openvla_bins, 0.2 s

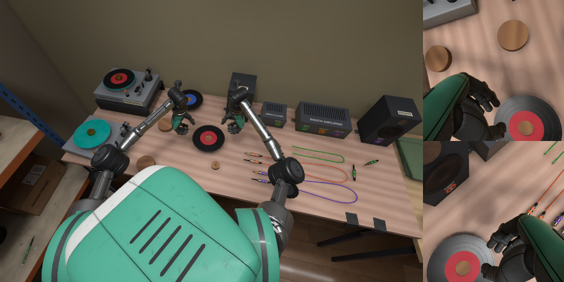R 73 -80 967, -59 35 73, 81 32 50, 24, tips 15 27 124, 21 67 126, 4 67 125, -12 67 122, -28 69 110. L -105 -77 959, 56 33 76, 82 -34 -45, 25, tips 15 -27 124, 21 -67 125, 4 -67 125, -13 -68 121, -28 -70 109. Base. Camera 913, 1 -55 -84

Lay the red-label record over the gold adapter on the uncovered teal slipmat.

127 130 135 128 128 128 65 128 128 128 128 128 128 128 128 128 128 128 128 128 128 128 128 130 135 128 128 128 67 128 128 128 128 128 128 128 128 128 128 128 128 128 128 128 128 128 128
